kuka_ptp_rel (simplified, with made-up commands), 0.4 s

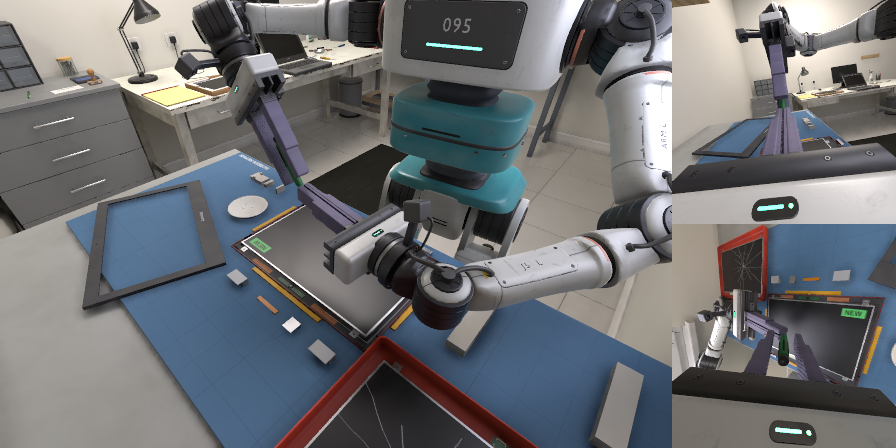R joints 94 62 -88 113 -67 59 -121, 451 -120 178, 14 63 -77, -16 -75 -64, 36. L joints 48 23 -60 73 -33 63 -95, 458 -87 153, -22 -97 8, -98 22 0, 1. Torso joints 358. Base. Camera 793 226 443, -63 -48 -61, -59 80 -2

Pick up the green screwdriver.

R: PTP_REL {A1 0.20, A2 0.06, A3 -0.26, A4 0.09, A5 -0.04, A6 -0.18, A7 0.20}
R: GRIP(0.0)
L: GRIP(20.4)
